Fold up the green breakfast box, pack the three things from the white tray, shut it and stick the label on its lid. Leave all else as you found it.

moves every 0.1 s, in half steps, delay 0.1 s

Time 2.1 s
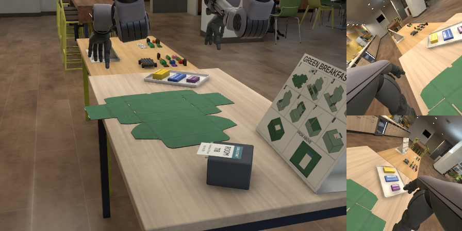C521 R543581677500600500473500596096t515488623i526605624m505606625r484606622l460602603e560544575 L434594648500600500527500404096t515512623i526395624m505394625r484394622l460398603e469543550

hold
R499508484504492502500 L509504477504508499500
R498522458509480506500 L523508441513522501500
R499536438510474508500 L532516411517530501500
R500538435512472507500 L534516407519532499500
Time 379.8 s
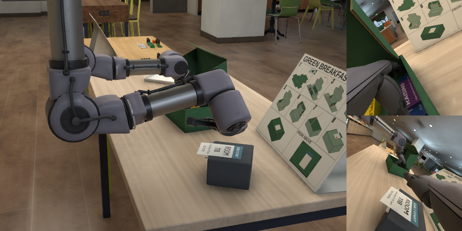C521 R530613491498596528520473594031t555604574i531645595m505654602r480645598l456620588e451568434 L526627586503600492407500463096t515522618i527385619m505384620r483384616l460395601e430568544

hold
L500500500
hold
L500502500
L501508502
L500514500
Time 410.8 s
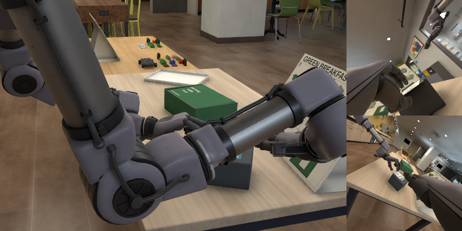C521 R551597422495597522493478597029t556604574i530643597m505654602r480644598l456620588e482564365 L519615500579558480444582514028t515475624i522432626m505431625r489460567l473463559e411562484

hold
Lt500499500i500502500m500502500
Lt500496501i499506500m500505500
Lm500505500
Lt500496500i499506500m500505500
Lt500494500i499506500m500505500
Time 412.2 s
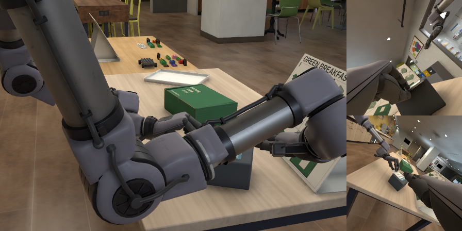C521 R551597422494597522493478597029t556604574i530643597m505654602r480644598l456620588e482564365 L519615500579558480444582514002t515464626i521446626m505446626r489460567l473463559e411561484

Lt501490496i499509497m500504497l500500497
Lr500500497
Lr500500497l500500498
Lr500500497l500500498
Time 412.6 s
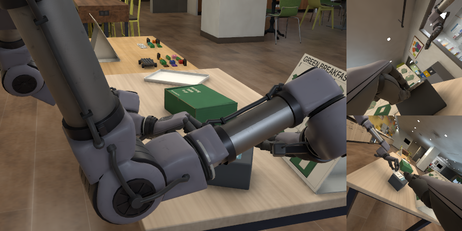C521 R551597422495597522493478597029t556604574i530643597m505654602r480644598l456620588e482564365 L519615500579557480444582514000t515461624i521447626m505447625r489460563l473463557e411561484

Lr500500497l500500498
Lr500500497l500500498
L497500499
L486488504r500499497l500499498
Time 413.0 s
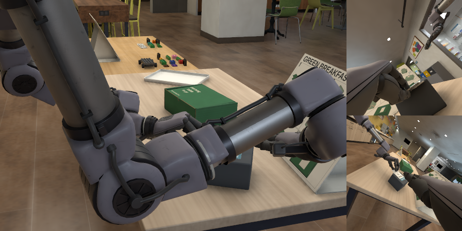C521 R551597422495597522493478597029t556604574i530643597m505654602r480644598l456620588e482564365 L519615500579557480444582514000t515461624i521448626m505447625r489460559l473463554e411561484

L473470511
L466440521
L470412527r500499499l500499499
L477400527
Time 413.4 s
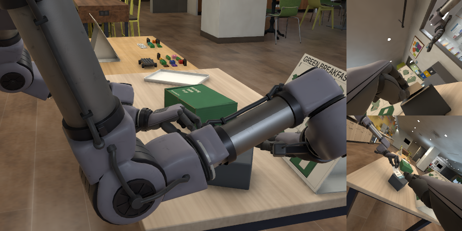C521 R551597422494597522493478597029t556604574i530643597m505654602r480644598l456620588e482564365 L515607502579558480444582514000t515460624i521449626m505448624r488459557l473462553e402559487

L478404524
L486444514r500499500l500499499
L496482505
hold
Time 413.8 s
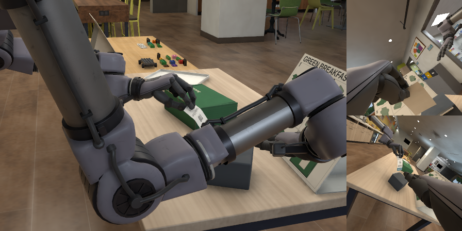C521 R551597423494597522493477597029t556604574i530643597m505654602r480644598l456620588e482564365 L510589508579558480443581514000t515460624i521449626m505448624r488458556l472461552e390549497

hold
hold
B504501506
B509502516
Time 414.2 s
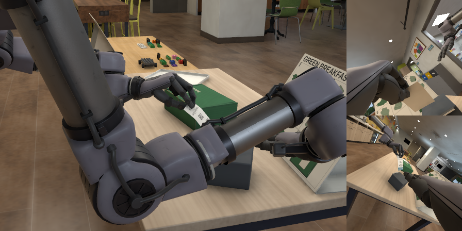C521 R551597422494597522493478597029t556604574i530643597m505654602r480644598l456620588e482564365 L510589508579558480444582514000t515460624i521449626m505448624r488457556l472460551e390549497

B516504527
B522505537
B528507547
B533509556
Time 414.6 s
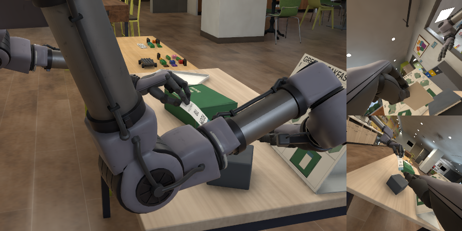C521 R553597435493597522485478596029t556604574i530643597m505654602r480644598l456620588e489564373 L507589517580558486443582509000t515460624i521449626m505448624r488457556l472460551e388549498

B537510562
B541511569
B544511574
B545512577
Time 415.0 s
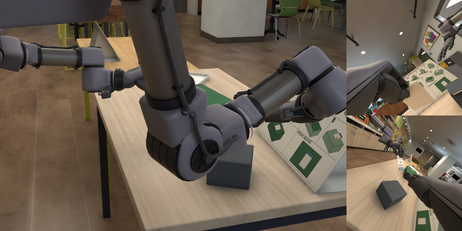C521 R556597468489597520468478592029t556604574i530643597m505654602r480644598l456620588e505564396 L495589540582558501442582499000t515460624i521449626m505448624r488457556l472460551e382549499

B546513579
B545513576
B544512574
B542512572
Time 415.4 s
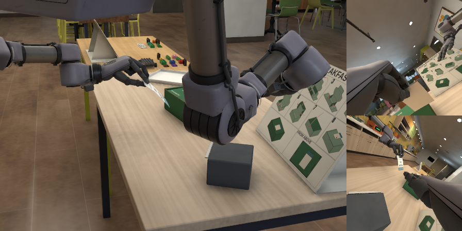C521 R551597510485597517447478582029t556604574i530643597m505654602r480644598l456620588e518564427 L475589565579558520444582485000t515460624i521449626m505448624r488457556l472460551e374549499

B538511566
B536509561
B531507552
B525506543
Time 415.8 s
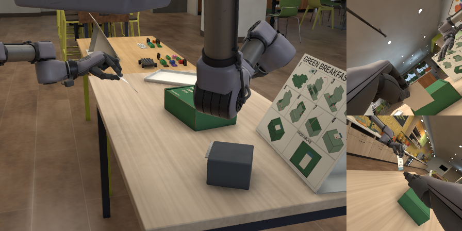C521 R538597545481597513431478569029t556604574i530643597m505654602r480644598l456620588e523564457 L452589583573558536448582474000t515460624i521449626m505448624r488457556l472460551e368549497

B519505533
B514504523
B507502512
hold
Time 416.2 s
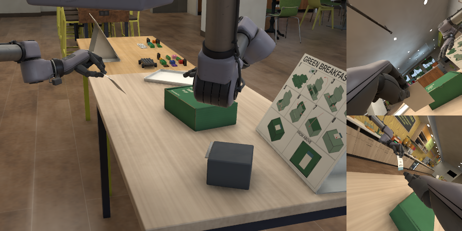C521 R529597561480597511424478561029t556604574i530643597m505654602r480644598l456620588e524564472 L439589590569558544452582469000t515460624i521449626m505448624r488457556l472460551e364549495

hold
hold
hold
hold
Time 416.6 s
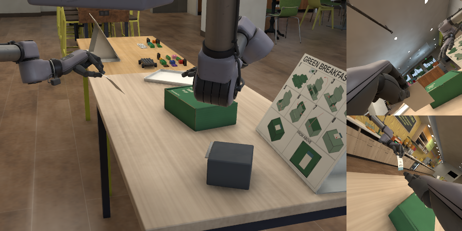C521 R528597562480597511424478561029t556604574i530643597m505654602r480644598l456620588e524564473 L438589590569558545452582468000t515460624i521449626m505448624r488457556l472460551e364549495

hold
R508504504500504500500 L542500506500502500500
R516506509500506500500 L584500514500506500500
R525506512501506497500 L605500517500506500500
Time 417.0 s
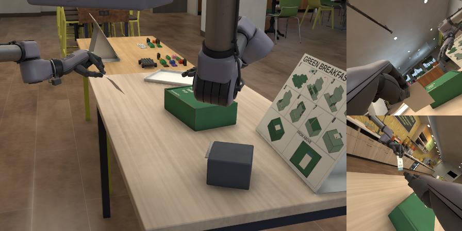C521 R528597562480597511424477561029t556604574i530643597m505654602r480644598l456620588e524564473 L441589590569558544451582469000t515460624i521449626m505448624r488457556l472460551e367551495

R521506513502508499500 L600498517500506500500
R515508512500508500500 L594498514500506500500
R517508511500506500500 L597500515500506500500
R519506511502506499500 L599500515500506500500
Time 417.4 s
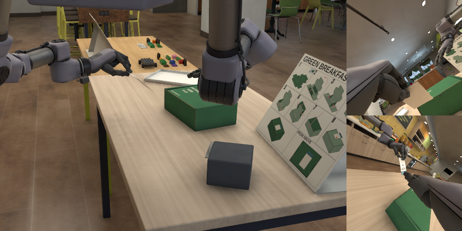C521 R533599565481597512428478566029t556604574i530643597m505654602r480644598l456620588e527564474 L464589594571557541451582471000t515460624i521449626m505448624r488457556l472460551e388563496

R519508511501508497500 L598500517501506502500
R517508511501508497500 L594500514501506502500
R518506512502508499500 L594500514500506500500
R518506512500506500500 L594502514498506501500
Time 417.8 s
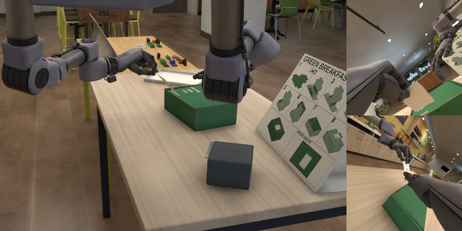C521 R537601567483598514431479569029t556604574i530643597m505654602r480644598l456620588e529563474 L486589597573557537449582474000t515460624i521449626m505448624r488457556l472460551e410567501

R518506512500506500500 L591504514498506501500
R517508511502508499500 L587508514
R517508511502508499500 L581514513
R518508509499506498500 L577518511
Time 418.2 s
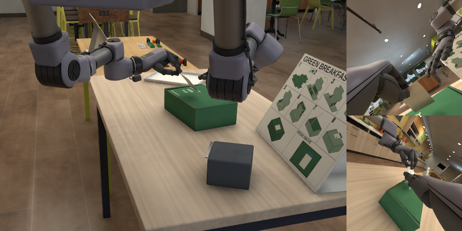C521 R541602570484598515435478573029t556604574i530643597m505654602r480644598l456620588e531563475 L506590600575557534448582476000t515460624i521449626m505448624r488457556l472460551e428564507

R518508512499506498500 L573520512
R518506512502508499500 L545532506
R517506511502508499500 L507542500
R516508509500506500500 L487542494
